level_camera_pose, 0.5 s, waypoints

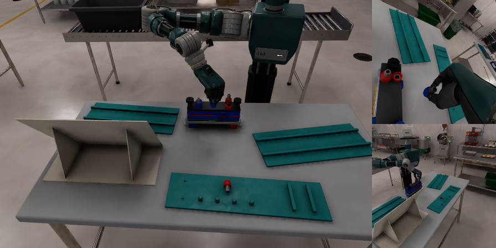R 82 560 776, 0 100 0, 76 0 -65, 0, tips 15 37 124, 16 60 125, 7 45 62, -11 43 56, -22 42 51. Base. Camera 751, -2 66 75, 100 4 0
R520640444500600500576500435000t500500500i500500500m500500500r500500500l500500500 B500500500

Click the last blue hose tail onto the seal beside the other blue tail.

R508641467499600501581501441000t502525490i505473488m500499501r501499501l501499501
